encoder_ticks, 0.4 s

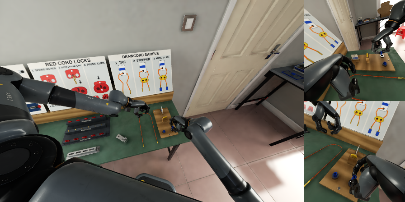R joints 5 29 -38 115 32 -59 24, 463 -33 833, -18 29 -94, 88 47 -2, 1, tips 17 33 107, 25 55 109, 6 44 65, -13 42 58. L joints 71 84 -110 124 51 -8 53, 474 169 892, -17 -29 -94, -85 53 -1, 5, tips 18 -31 108, 25 -61 109, 6 -44 75, -13 -40 67. Torso joints 703. Base. Head 15 49. Camera 125 20 1455, 64 17 -75, 26 -97 0
2109,2379,1618,3358,2407,1372,2322,1,17,33,107,25,55,109,6,44,65,-13,42,58,2861,3004,793,3455,2627,1958,2646,5,18,-31,108,25,-61,109,6,-44,75,-13,-40,67,703,0,0,2048,2217,2602

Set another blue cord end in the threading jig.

2098,2384,1617,3356,2409,1382,2315,0,18,36,106,25,51,107,6,44,65,-13,42,58,2860,3005,795,3455,2625,1957,2647,5,18,-31,108,25,-62,109,6,-44,75,-13,-40,67,703,0,0,2048,2217,2602
